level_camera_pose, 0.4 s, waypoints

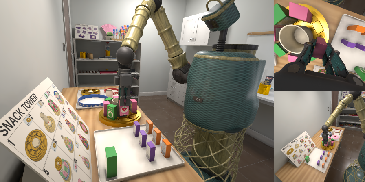R -53 273 721, 0 100 0, 32 0 -95, 31. Camera 400, 1 29 96, 100 -5 0
R487568430500600500532500405031

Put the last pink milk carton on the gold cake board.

R487569430500600500532500405029
